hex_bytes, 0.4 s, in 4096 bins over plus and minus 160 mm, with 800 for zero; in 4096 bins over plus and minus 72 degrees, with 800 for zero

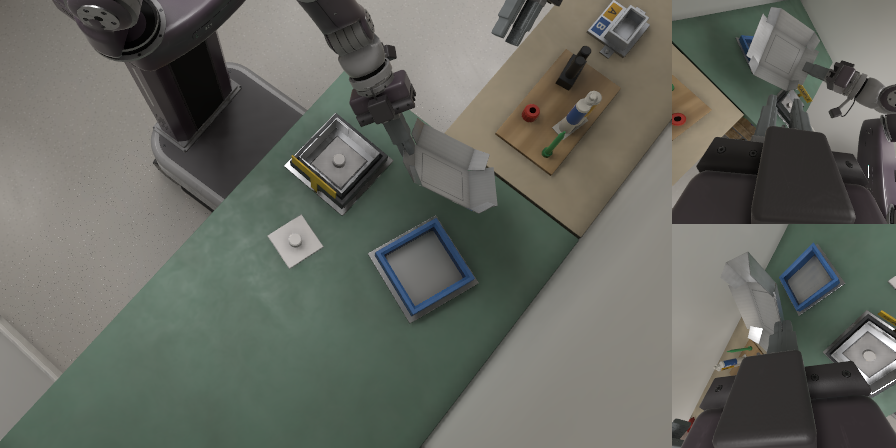R 139 1090 435, 46 69 -57, -88 44 -17, 0. L 303 1018 607, -44 47 -76, -84 -53 15, 22. Base. Camera 1314, 2 96 26, 100 -2 0

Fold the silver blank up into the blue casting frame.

89A92AB14789827B3AFFD800800800800800800C36800800800
